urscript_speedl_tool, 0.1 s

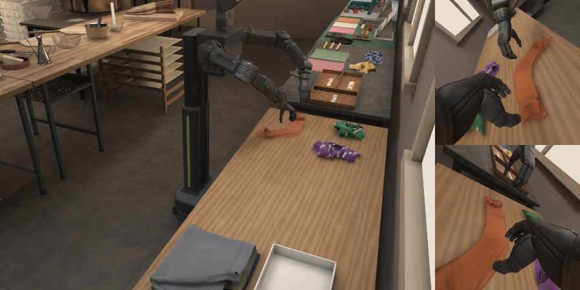R 394 931 1928, 0 100 0, 86 0 50, 52, tips 13 7 105, 17 72 105, 4 72 106, -10 72 102, -23 74 92. L 510 889 2119, 0 100 0, 6 0 100, 44, tips 13 -11 105, 18 -68 106, 3 -68 106, -11 -68 102, -23 -70 92. Base. Camera 1836, 1 49 87, 100 -1 0

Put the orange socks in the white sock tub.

speedl(in_tool([0.003, 0.066, 0.101, 0.03, 0.06, -0.32]), a=5) # right
rq_move(88) # right
set_thumb([0.000, 0.000, 0.000]) # right
set_index([0.000, 0.000, 0.000]) # right
set_middle([0.000, 0.000, 0.000]) # right
set_ring([0.000, 0.000, 0.000]) # right
set_little([0.000, 0.000, 0.000]) # right
speedl(in_tool([-0.001, 0.004, 0.000, 0.00, 0.00, 0.00]), a=5) # left
rq_move(113) # left
set_thumb([0.000, 0.000, 0.000]) # left
set_index([0.000, 0.000, 0.000]) # left
set_middle([0.000, 0.000, 0.000]) # left
set_ring([0.000, 0.000, 0.000]) # left
set_little([0.000, 0.000, 0.000]) # left
set_base([0.000, 0.000, 0.00])
